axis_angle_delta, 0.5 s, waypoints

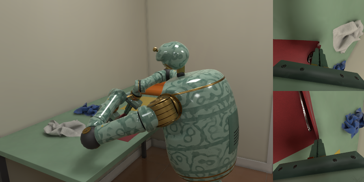R 539 -127 55, 54 -2 -84, 84 0 54, 2. L 538 110 52, 53 1 -84, 84 0 53, 2. Base. Camera -292 1060 548, 52 -82 -24, -85 -52 -5

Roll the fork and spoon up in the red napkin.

right position: -1.6 0.0 -1.1; rotation: 0.00 -1.00 0.00 7.3; gripper: 0.0
left position: -1.6 0.0 -1.2; rotation: -0.02 -1.00 0.01 6.9; gripper: 0.0
base: 0.0 0.0 0.0
